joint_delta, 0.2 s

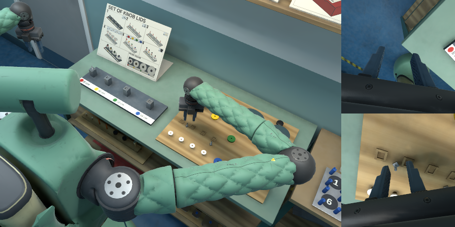R joints 94 49 -100 124 88 -82 44, 625 -157 63, 0 0 -100, 52 -85 0, 30. L joints 105 105 -93 123 93 -102 46, 450 663 183, 0 0 -100, 48 -88 0, 48. Torso joints 592. Base. Camera -149 -531 1124, 54 34 -77, 57 -82 4

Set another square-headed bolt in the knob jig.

R500501502507501498446500 B500500500
